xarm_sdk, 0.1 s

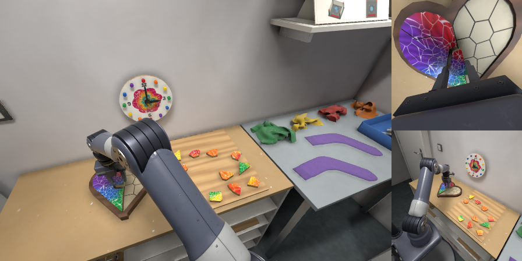R 565 285 67, -1 -1 -100, -3 -100 1, 41. Base. Camera 22 126 709, 73 -26 -63, -34 -94 0
arm.set_servo_cartesian([565.0, 285.2, 66.8, 179.5, 0.6, -2.0])
arm.set_gripper_position(318)
base.move(0.0, 0.0, 0.0)

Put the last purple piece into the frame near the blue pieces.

arm.set_servo_cartesian([567.0, 292.0, 63.7, 179.5, 0.6, -4.5])
arm.set_gripper_position(241)
base.move(0.0, -0.1, 0.0)
